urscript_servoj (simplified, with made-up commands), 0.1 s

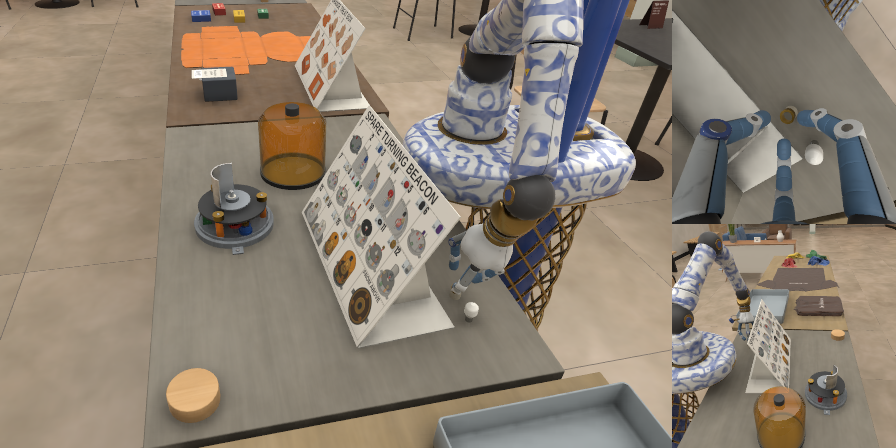R joints -75 45 -2 109 -14 44 -23, 208 339 61, 9 -33 -94, -30 89 -34, 36, tips 0 -26 147, 23 13 147, -22 13 147. Torso joints 583. Base. Camera 633 984 722, -20 -77 -60, -97 22 4
servoj([-1.3052, 0.7937, -0.0274, 1.8986, -0.2414, 0.7601, -0.4095])
rq_move(191)
set_thumb([0.000, -0.026, 0.147])
set_index([0.023, 0.013, 0.147])
set_middle([-0.022, 0.013, 0.147])
set_torso([0.583])
set_base([0.000, 0.000, 0.0000])

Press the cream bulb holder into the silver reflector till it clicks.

servoj([-1.3049, 0.7978, -0.0281, 1.9003, -0.2424, 0.7544, -0.4087])
rq_move(190)
set_middle([-0.022, 0.013, 0.146])
set_base([0.000, 0.000, -0.0001])
